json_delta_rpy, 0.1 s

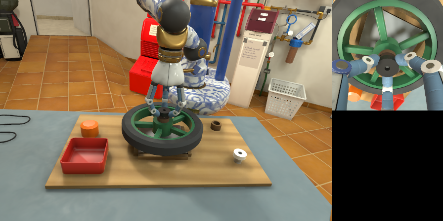R 559 -44 974, 0 0 -100, 98 18 0, 28, tips 0 -22 146, 19 10 146, -19 11 146. Camera 1090 33 1277, -86 -12 -49, -18 98 9

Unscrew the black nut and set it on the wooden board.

{"arm": {"position": {"x": -0.3, "y": 0.0, "z": 0.2}, "rotation": {"roll": 0.2, "pitch": 0.0, "yaw": 11.2}, "grip": 0.09}}
